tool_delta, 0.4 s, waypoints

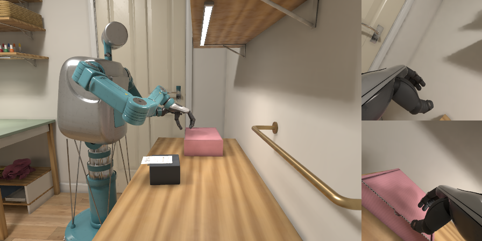R 25 248 1126, 17 98 -1, 98 -18 -4, 36, tips 15 22 124, 21 72 125, 4 74 125. L 6 213 1407, 92 23 -31, -36 21 -91, 39, tips 15 -20 125, 21 -74 126, 4 -74 125. Base. Camera 378, 0 19 98, 100 0 0

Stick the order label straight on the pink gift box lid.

R501498487500500500504t500497500i500501500m500501500 L500500500500500500499t500500500i500500500m500501500 B500500500
